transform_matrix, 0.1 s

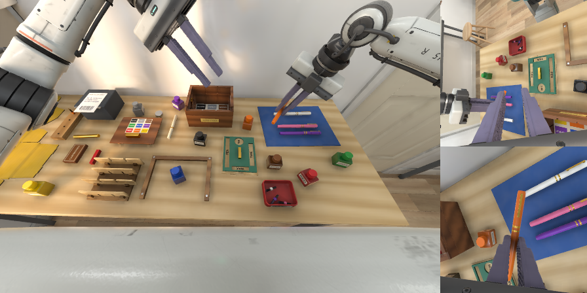R 530 -213 110, 18 23 -96, -52 -80 -29, 12. L 478 21 261, -30 -64 -70, -8 75 -65, 29. Base. Head 0 56. Camera 141 0 457, 56 0 -83, 0 -100 0
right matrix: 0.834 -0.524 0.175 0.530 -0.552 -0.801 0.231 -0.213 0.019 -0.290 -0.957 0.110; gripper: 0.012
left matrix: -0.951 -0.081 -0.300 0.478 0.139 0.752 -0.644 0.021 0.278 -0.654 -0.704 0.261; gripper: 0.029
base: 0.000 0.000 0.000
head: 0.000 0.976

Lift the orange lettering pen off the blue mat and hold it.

right matrix: 0.970 -0.168 0.178 0.510 -0.220 -0.915 0.338 -0.179 0.106 -0.367 -0.924 0.125; gripper: 0.000
left matrix: -0.951 -0.081 -0.299 0.478 0.139 0.752 -0.644 0.021 0.277 -0.654 -0.704 0.261
head: -0.002 0.976
